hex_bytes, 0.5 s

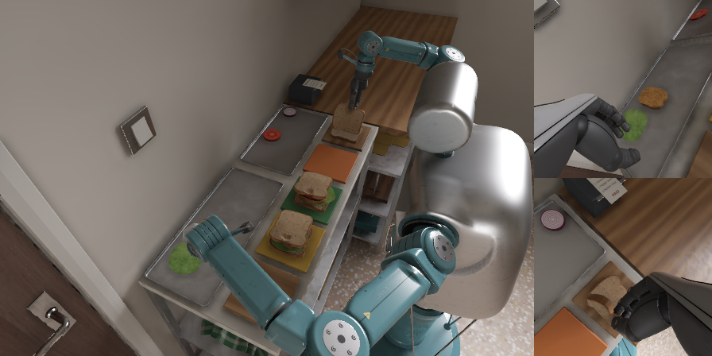R 278 726 1065, -31 72 -62, 32 70 64, 1, tips 15 40 123, 21 56 124, 5 56 125. L -177 727 456, 6 100 1, 68 -4 -73, 30, tips 15 -24 125, 21 -69 125, 4 -70 126. Base. Camera 864, -3 71 70, 100 4 0

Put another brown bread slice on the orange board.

8134ECBB06C8814814FFF8008008008008008008008008008534CAA1384878CB73AB48008008008008008008007F4800800800800
